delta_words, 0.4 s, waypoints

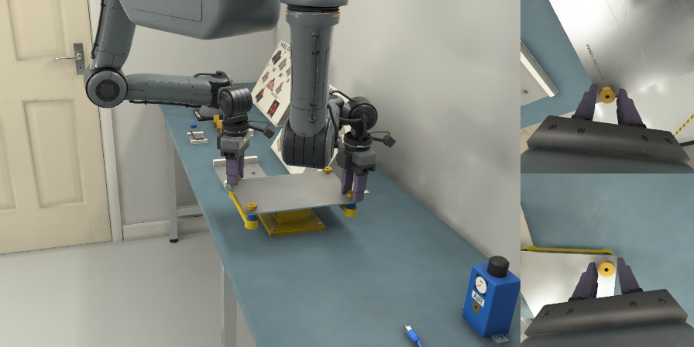R 246 596 1244, 0 100 0, 49 0 -87, 37. L -53 596 1330, 0 100 0, -28 0 -96, 37. Base. Camera 708, 1 40 92, 100 -2 0

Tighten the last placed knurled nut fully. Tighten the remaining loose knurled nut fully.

R right 0 ccw 29 L right 0 ccw 29 B500500500
